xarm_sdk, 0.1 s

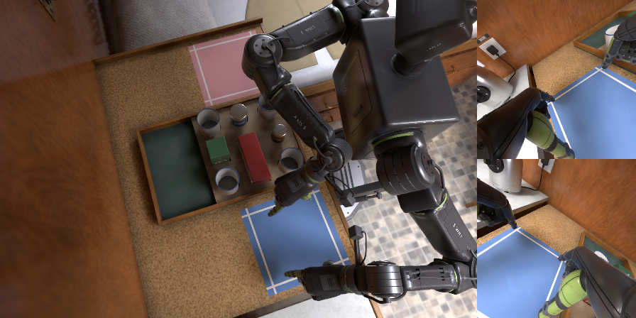R 271 245 74, -5 15 -99, 95 30 0, 71, tips 15 -12 123, 15 104 124, 6 43 75, -10 40 67, -21 39 60. L 242 414 63, 4 -16 -99, -99 -16 -1, 71, tips 15 12 123, 15 -104 124, 6 -43 75, -10 -40 66, -22 -39 60. Base. Camera 428 395 969, -3 -32 -95, -100 9 0
right.set_servo_cartesian([271.4, 244.8, 73.8, -180.0, -9.1, 107.6])
right.set_gripper_position(631)
right.move_thumb(14.8, -12.3, 123.0)
right.move_index(15.2, 104.5, 124.1)
right.move_middle(5.7, 43.4, 74.7)
right.move_ring(-9.9, 40.1, 66.9)
right.move_little(-21.4, 38.7, 60.3)
left.set_servo_cartesian([242.4, 414.1, 62.6, -179.2, -9.6, -80.7])
left.set_gripper_position(628)
left.move_thumb(14.8, 12.0, 123.0)
left.move_index(15.5, -104.4, 124.2)
left.move_middle(6.0, -43.4, 74.6)
left.move_ring(-10.2, -40.4, 66.4)
left.move_little(-21.6, -39.4, 59.8)
base.move(0.0, 0.0, 0.0)

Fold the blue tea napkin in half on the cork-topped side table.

right.set_servo_cartesian([271.2, 244.8, 73.4, -180.0, -9.1, 107.6])
right.set_gripper_position(627)
right.move_thumb(14.6, -11.3, 123.4)
right.move_index(15.1, 105.0, 123.6)
right.move_middle(5.7, 44.0, 75.1)
right.move_ring(-9.9, 40.3, 65.8)
right.move_little(-21.3, 38.7, 59.6)
left.set_servo_cartesian([242.2, 414.1, 62.1, -179.2, -9.6, -80.7])
left.move_thumb(14.8, 11.2, 123.7)
left.move_index(14.9, -104.7, 124.8)
left.move_middle(5.7, -43.1, 74.7)
left.move_ring(-10.2, -40.6, 66.3)
left.move_little(-21.3, -39.6, 59.7)
base.move(-0.2, 0.2, 0.0)
